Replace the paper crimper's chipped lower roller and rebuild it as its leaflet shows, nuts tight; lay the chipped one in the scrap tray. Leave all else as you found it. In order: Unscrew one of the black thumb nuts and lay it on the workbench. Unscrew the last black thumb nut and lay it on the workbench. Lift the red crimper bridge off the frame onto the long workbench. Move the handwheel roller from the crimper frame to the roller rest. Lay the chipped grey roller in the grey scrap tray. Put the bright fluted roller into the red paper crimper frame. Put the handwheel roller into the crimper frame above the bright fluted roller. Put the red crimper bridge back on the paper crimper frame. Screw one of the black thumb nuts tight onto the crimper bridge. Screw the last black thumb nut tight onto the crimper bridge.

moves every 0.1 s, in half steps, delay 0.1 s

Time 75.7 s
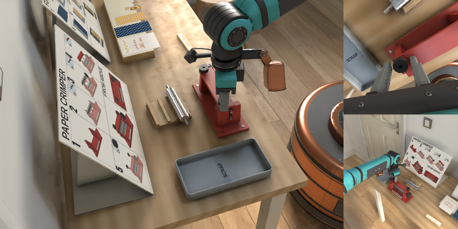C545 R523666420500600500506500600037

R500496500500546500500
R501498502500590500500
R503498501500622500500
R503498501500634500500
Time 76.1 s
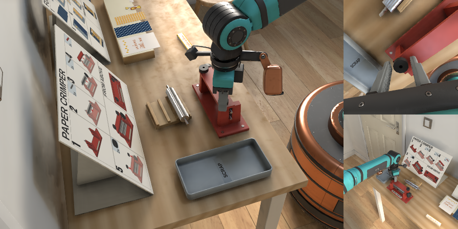C545 R523666420500600500527500596037

R503498501500638500500
R501498502500638500500
R501498502499638503500
R501496502499638503500
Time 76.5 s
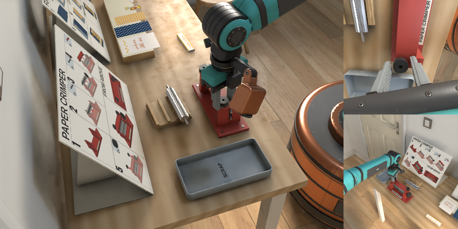C545 R523666420501600501588499547037

R503496501499638503500
R503498501500638500500
R503498501500636500500
R502498499500636500500
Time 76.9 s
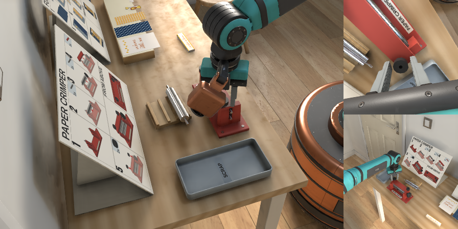C545 R523666420500600500595500469037

R502496499501636502500
R503498501501638502500
R503498501501638502500
R501498502500638500500
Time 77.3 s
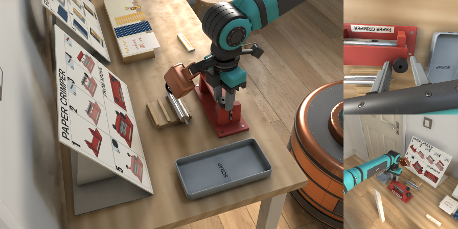C545 R523666420501600500543500410037

R500496500500636500500
R500498500500636500500
R503498501501636502500
R503498501501638502500
